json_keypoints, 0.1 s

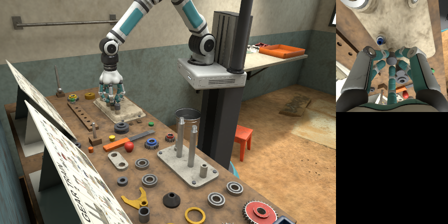R 562 148 86, 0 0 -100, -47 88 0, 34, tips 0 -25 146, 24 -8 146, 15 20 147, -15 20 147, -23 -8 147. Base. Camera 588 1258 572, -24 -86 -45, -97 25 4
{"arm": {"points": [562.0, 147.4, 206.4, 574.6, 124.2, 86.2, 549.1, 171.6, 86.5], "thumb": [0.0, -24.8, 146.3], "index": [23.9, -7.9, 146.4], "middle": [14.7, 20.2, 146.7], "ring": [-14.5, 20.4, 146.9], "little": [-23.4, -7.9, 147.0]}, "base": [0.0, 0.0, 0.000]}

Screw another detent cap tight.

{"arm": {"points": [562.0, 146.8, 202.4, 572.6, 127.8, 82.4, 551.4, 166.6, 82.5], "thumb": [0.0, -20.8, 146.3], "index": [19.9, -5.9, 146.4], "middle": [11.7, 16.2, 146.7], "ring": [-11.5, 15.4, 146.9], "little": [-17.4, -5.9, 147.0]}}
